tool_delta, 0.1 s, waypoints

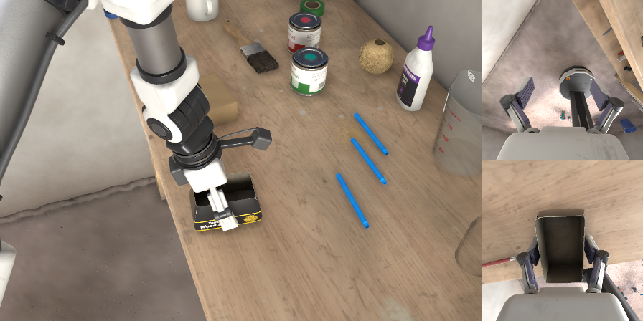R -33 630 493, 26 97 5, 19 0 -98, 71. L -447 489 890, 0 100 0, 91 0 -42, 96. Camera 655, -1 73 68, 100 1 0

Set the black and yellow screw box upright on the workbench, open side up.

R548549484500500500496 L499500499500500500500
